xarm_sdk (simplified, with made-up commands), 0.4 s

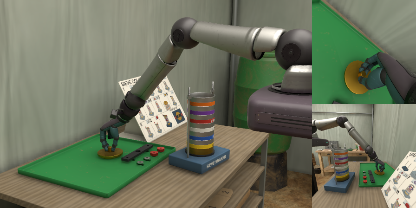R 758 -95 39, 0 0 -100, 100 0 0, 10, tips 15 34 124, 24 59 126, 6 59 125, -10 40 61, -21 39 56. Base. Camera -113 1058 551, 48 -84 -23, -87 -50 0
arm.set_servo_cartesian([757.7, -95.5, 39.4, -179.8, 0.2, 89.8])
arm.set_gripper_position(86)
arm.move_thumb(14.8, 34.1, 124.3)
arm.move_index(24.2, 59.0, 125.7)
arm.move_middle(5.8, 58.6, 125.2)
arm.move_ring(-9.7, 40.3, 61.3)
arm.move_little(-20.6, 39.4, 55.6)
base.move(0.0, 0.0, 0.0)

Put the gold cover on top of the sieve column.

arm.set_servo_cartesian([757.8, -94.7, 65.6, -179.8, 0.2, 89.8])
arm.set_gripper_position(0)
arm.move_thumb(15.8, 46.8, 120.6)
arm.move_index(22.3, 51.9, 123.6)
arm.move_middle(5.5, 52.6, 122.6)
arm.move_ring(-9.7, 41.2, 57.5)
arm.move_little(-20.7, 39.7, 52.9)
base.move(-0.1, 0.1, 0.0)
